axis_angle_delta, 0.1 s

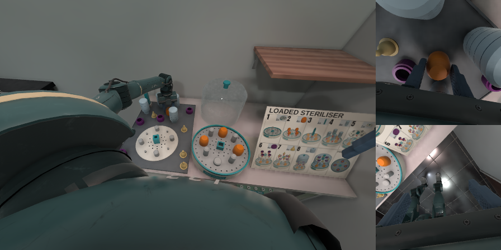R 404 -213 357, 0 0 -100, 0 -100 0, 110. L 516 512 47, -1 0 -100, 78 -63 -1, 45. Base. Head 36 49. Camera 92 47 597, 53 39 -75, 59 -80 0

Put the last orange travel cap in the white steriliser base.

right position: 0.0 0.0 0.0
left position: 0.1 -0.1 3.2; gripper: 4.1
